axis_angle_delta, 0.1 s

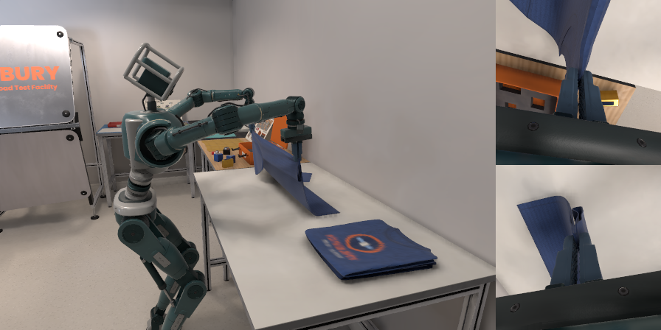R 559 -322 257, 9 1 -100, -100 1 -9, 5. L 566 305 260, 10 1 -99, -99 0 -10, 5. Base. Camera 42 -1416 581, 27 92 -28, 96 -28 -1

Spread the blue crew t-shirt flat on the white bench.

right position: -0.9 0.1 -0.9; rotation: -0.66 0.43 -0.62 0.1; gripper: 0.7
left position: -0.9 0.0 -0.9; rotation: 0.92 0.35 -0.17 0.1; gripper: 0.6
base: 0.0 0.0 0.0
